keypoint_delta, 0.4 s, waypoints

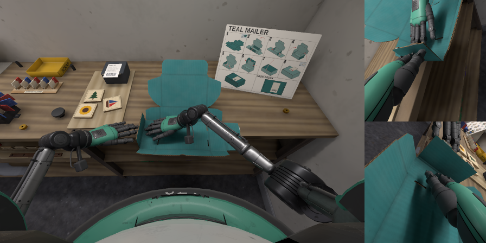R -59 597 322, -5 100 2, -99 -5 12, 32, tips 55 104 74, 27 144 96, 4 157 98, -18 145 96, -40 124 84. L -268 556 260, 1 100 9, -75 6 -65, 29, tips 56 -103 75, 25 -143 98, 4 -153 102, -17 -142 101, -40 -122 87. Base. Head -1 55. Camera 1438, 0 82 57, 100 0 0

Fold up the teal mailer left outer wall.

R498507500495497498525502494i500497503m502491511r500497504l500501499 L520488538477495483500506464t500499500i503496494m500500500r499497495l500498497 B500500500
